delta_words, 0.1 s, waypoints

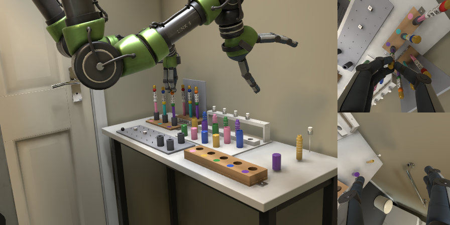R 267 116 927, 78 58 26, 61 -79 -5, 126, tips 0 -75 146, 12 74 147, -12 74 147. L -1 248 1440, 0 100 0, 35 0 94, 0, tips 0 7 144, 12 -10 146, -12 -5 145. Base. Camera 416, -2 24 97, 100 7 0

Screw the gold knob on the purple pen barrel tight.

R right 0i500500500m500500500 L left 1 near 1 cw 4 open 1t500490495i500510496m500505498 B500500500
